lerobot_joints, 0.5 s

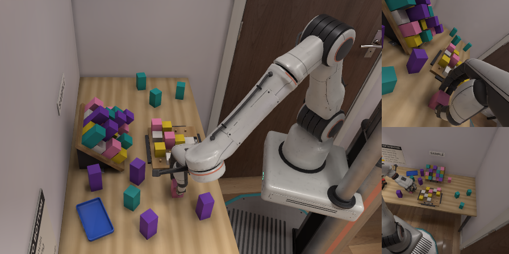R joints -48 22 111 -61 86 112, 460 247 56, 1 -4 -100, 36 -93 4, 34, tips 21 36 177, 34 92 178, 9 92 178, -15 58 93, -30 55 84. Torso joints 457. Base. Camera 381 932 892, 8 -75 -66, -97 -20 12
{"j1.pos": -48.5, "j2.pos": 21.9, "j3.pos": 110.7, "j4.pos": -60.9, "j5.pos": 85.7, "j6.pos": 111.7, "grip.pos": 25, "thumb_x.pos": 21.3, "thumb_y.pos": 36.3, "thumb_z.pos": 176.8, "index_x.pos": 34.2, "index_y.pos": 91.8, "index_z.pos": 177.7, "middle_x.pos": 8.7, "middle_y.pos": 91.7, "middle_z.pos": 177.9, "ring_x.pos": -14.6, "ring_y.pos": 57.5, "ring_z.pos": 93.4, "little_x.pos": -30.3, "little_y.pos": 55.3, "little_z.pos": 84.3, "t1.pos": 456.9, "forward.pos": 0.0, "left.pos": 0.0, "turn_left.pos": 0.0}

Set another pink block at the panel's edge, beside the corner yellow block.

{"j1.pos": -48.3, "j2.pos": 20.8, "j3.pos": 110.8, "j4.pos": -61.2, "j5.pos": 86.6, "j6.pos": 110.6, "grip.pos": 11, "thumb_x.pos": 24.2, "thumb_y.pos": 73.5, "thumb_z.pos": 165.5, "index_x.pos": 30.9, "index_y.pos": 71.9, "index_z.pos": 172.7, "middle_x.pos": 8.0, "middle_y.pos": 77.9, "middle_z.pos": 172.0, "ring_x.pos": -14.5, "ring_y.pos": 58.1, "ring_z.pos": 86.2, "little_x.pos": -29.5, "little_y.pos": 57.2, "little_z.pos": 77.6, "t1.pos": 457.0, "forward.pos": -0.1, "left.pos": -0.1, "turn_left.pos": 0.0}
